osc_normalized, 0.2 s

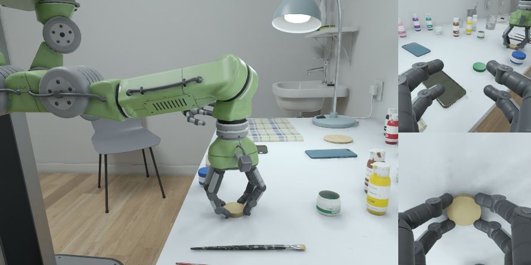R 661 -190 13, 0 0 -100, -94 -34 0, 25, tips 19 -21 145, 18 20 144, -18 19 144, -18 -21 145. L 566 223 114, 71 -68 -21, -69 -72 0, 53, tips 19 34 147, 18 -34 147, -18 -35 147, -18 35 146. Camera 692 -710 309, -17 95 -26, 98 17 -5

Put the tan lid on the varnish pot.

[0.000, 0.000, 0.000, 0.000, 0.000, 0.000, 0.84, 0.002, 0.040, -0.019, 0.000, -0.059, -0.026, 0.000, -0.059, -0.027, 0.000, 0.058, -0.032, 0.000, 0.000, 0.000, 0.000, 0.000, 0.000, 0.16, 0.000, 0.000, 0.000, 0.000, 0.000, 0.000, 0.000, 0.000, 0.000, 0.000, 0.000, 0.000]
